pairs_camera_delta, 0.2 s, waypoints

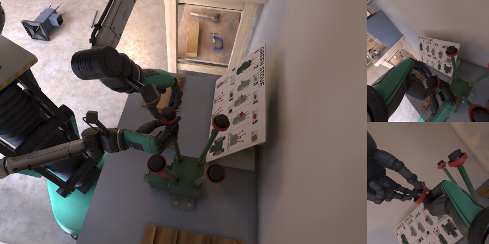R -22 -2 621, 76 -55 35, 64 58 -51, 0, tips 16 46 122, 25 52 126, 5 41 118, -10 43 56, -22 42 51. L -41 -30 567, 10 63 77, -66 62 -42, 32, tips 15 -23 124, 24 -70 126, 6 -70 125, -10 -40 63, -21 -39 57. Base. Camera 883, 2 -49 -87

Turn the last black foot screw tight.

R: position x=-6 y=+7 z=-3 rotation rx=-0.3 ry=+0.5 rz=+0.0 grip=+1 thumb thumb_x=+4 thumb_y=+33 thumb_z=-21 index index_x=-9 index_y=-25 index_z=-12 middle middle_x=+0 middle_y=-6 middle_z=-4 ring ring_x=+0 ring_y=+1 ring_z=-1 little little_x=+0 little_y=+0 little_z=+0 | L: position x=-5 y=+2 z=+1 rotation rx=-0.2 ry=-8.1 rz=-9.2 grip=-1 thumb thumb_x=+0 thumb_y=+0 thumb_z=+0 index index_x=+0 index_y=+0 index_z=-1 middle middle_x=+0 middle_y=+0 middle_z=+0 ring ring_x=+0 ring_y=+0 ring_z=+1 little little_x=+1 little_y=+0 little_z=+1 | base forward=+0 left=+0 turn_left=+0.0
